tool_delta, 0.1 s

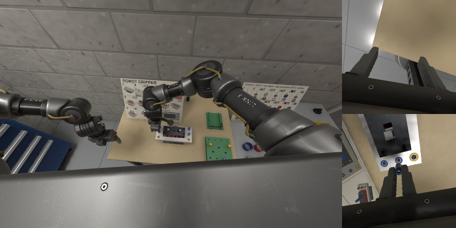R -80 674 294, 0 100 0, -9 0 -100, 11. L -334 643 198, 0 100 0, 100 0 6, 76. Base. Camera 793, 0 86 51, 100 0 0

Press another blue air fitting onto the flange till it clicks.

R501500508500500500489 L500500500 B500500500
